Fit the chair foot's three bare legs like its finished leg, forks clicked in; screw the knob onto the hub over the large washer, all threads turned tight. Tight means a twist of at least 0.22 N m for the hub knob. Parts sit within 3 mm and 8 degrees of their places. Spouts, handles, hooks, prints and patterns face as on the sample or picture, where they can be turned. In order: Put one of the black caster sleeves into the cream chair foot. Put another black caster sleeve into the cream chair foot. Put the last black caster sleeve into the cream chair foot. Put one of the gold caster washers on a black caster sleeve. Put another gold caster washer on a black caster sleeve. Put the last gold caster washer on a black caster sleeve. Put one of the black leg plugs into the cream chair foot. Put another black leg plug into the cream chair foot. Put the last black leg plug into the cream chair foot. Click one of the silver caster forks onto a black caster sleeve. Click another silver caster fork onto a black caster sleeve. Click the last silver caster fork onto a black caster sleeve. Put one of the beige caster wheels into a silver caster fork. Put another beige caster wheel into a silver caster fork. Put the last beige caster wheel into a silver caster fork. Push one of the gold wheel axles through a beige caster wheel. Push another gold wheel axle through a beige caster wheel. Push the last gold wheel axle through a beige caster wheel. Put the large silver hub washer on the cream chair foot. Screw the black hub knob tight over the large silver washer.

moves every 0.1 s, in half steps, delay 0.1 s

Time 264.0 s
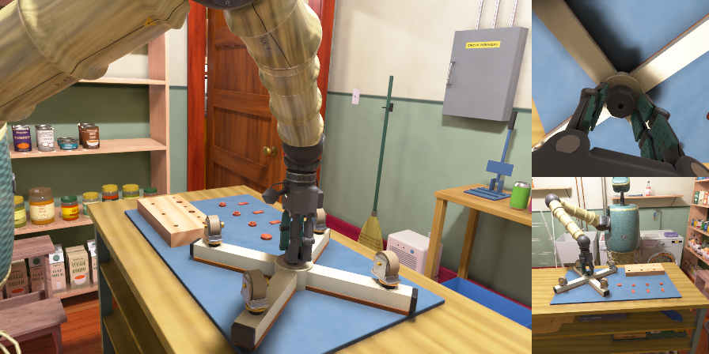C515 R521592447500600500477500597038e489474347

R498498501500512500500e501502497
R498498501500526500500
R498500501500558500500
R498500501500590500500e489468523
R498500501500606500500
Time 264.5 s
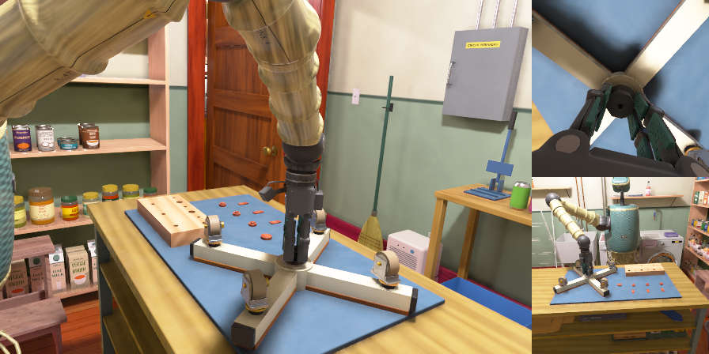C515 R521592447500600500520500598038e488470350

R498500501500608500490e485460532
R498500501499608498500
R498500501499608498500e480458541
R498500501499608498500
R498500501499608498500
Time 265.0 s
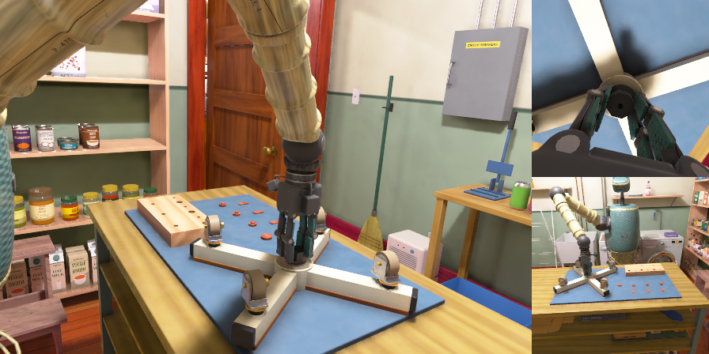C515 R521592446500600500594500533038e483459360

R499500503499608498500
R499500503497608499500e473454562
R498500501498608501500
R498500501500608500500
R498500501497608499500
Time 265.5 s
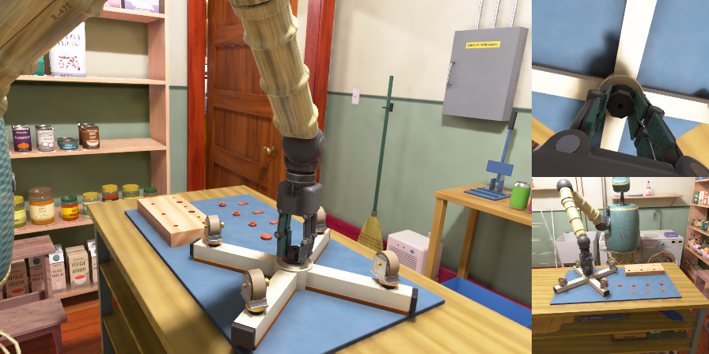C515 R521592446500600501577500436038e475446377

R498500501498608501500
R498500501498608501500e465472575
R498500501498608501500
R498500501498608501500
R498500501498608501500
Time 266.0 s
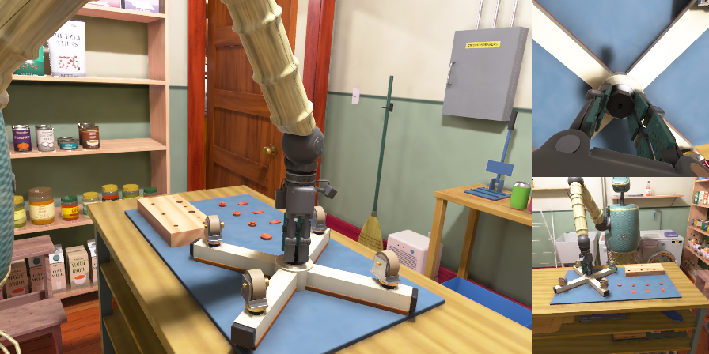C515 R521592446501600500485500401038e465439398

R498500501498608501500e467490574
R498500501498608501500
R498500501498608501500
R498500501499608503500
R498500501499608503500e469504573
